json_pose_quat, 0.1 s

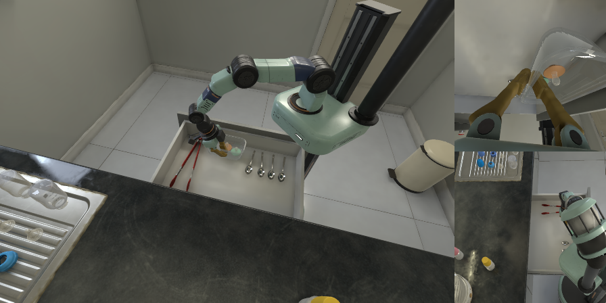R 309 -107 64, -37 20 -91, -69 -71 13, 2. Camera 596 352 730, -35 -53 -77, -86 51 4
{"arm": {"position": [0.309, -0.107, 0.064], "rotation": [0.019, -0.900, 0.379, 0.212], "gripper": 0.002}}

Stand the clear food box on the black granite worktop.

{"arm": {"position": [0.309, -0.107, 0.112], "rotation": [0.017, -0.899, 0.379, 0.217], "gripper": 0.000}}
